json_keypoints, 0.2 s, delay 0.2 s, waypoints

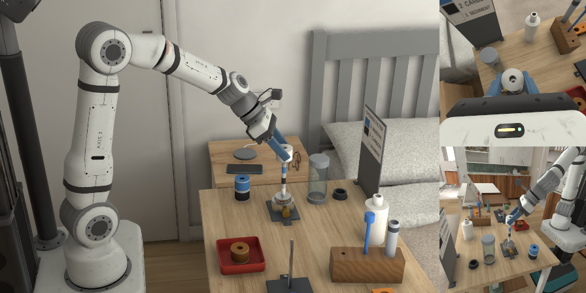R 574 131 971, 60 -22 -77, -35 -94 -1, 43. Camera 211 -1063 1612, 14 88 -45, 99 -17 -3
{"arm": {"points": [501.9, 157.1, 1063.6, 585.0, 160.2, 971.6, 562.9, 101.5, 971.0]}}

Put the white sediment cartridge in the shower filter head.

{"arm": {"points": [501.8, 156.8, 1045.1, 584.0, 157.2, 953.1, 563.9, 103.8, 952.6]}}
